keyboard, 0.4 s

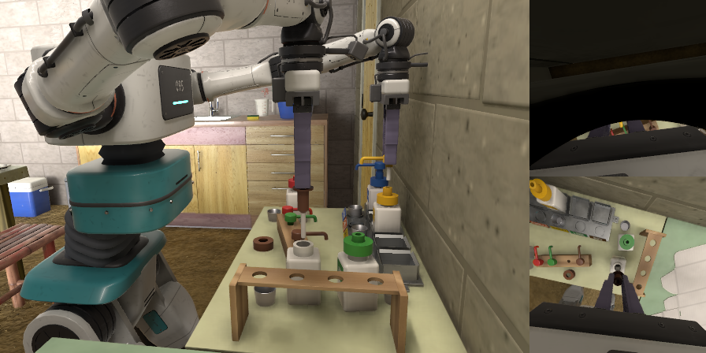R 56 146 601, 0 100 0, -8 0 -100, 18. L 270 161 832, 0 100 0, -17 0 -98, 26. Base. Camera 359, -1 23 97, 100 3 0

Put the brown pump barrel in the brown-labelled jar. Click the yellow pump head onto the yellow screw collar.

R> f10 x6 L> a1 f4 w1 x10
